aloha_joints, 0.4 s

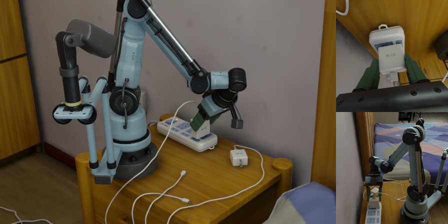R joints -4 12 144 30 115 -127, 198 112 563, -45 42 -79, -67 -74 -1, 54. Camera 290 -1325 1284, -12 89 -43, 99 11 -4
[-0.078, 0.202, 2.519, 0.520, 2.003, -2.212, 0.57]

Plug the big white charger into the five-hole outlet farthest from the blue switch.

[-0.082, 0.268, 2.601, 0.515, 1.996, -2.210, 0.47]
